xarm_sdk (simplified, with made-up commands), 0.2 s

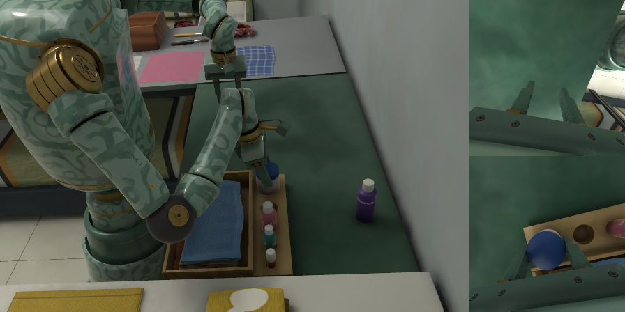R 437 -176 840, 26 -3 -97, -16 -99 -1, 58. L 376 90 908, 0 1 -100, -99 17 0, 45. Base. Camera 343 -954 1537, 2 78 -63, 99 -11 -10
right.set_servo_cartesian([436.5, -175.8, 839.8, -179.6, -15.2, -9.1])
right.set_gripper_position(445)
left.set_servo_cartesian([375.9, 90.4, 908.4, 179.8, 0.3, -99.6])
left.set_gripper_position(347)
base.move(0.0, 0.0, 0.0)

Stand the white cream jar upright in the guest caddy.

right.set_servo_cartesian([435.7, -176.6, 837.3, -179.7, -15.3, -9.1])
right.set_gripper_position(419)
left.set_servo_cartesian([375.7, 90.4, 908.4, 179.8, 0.3, -99.6])
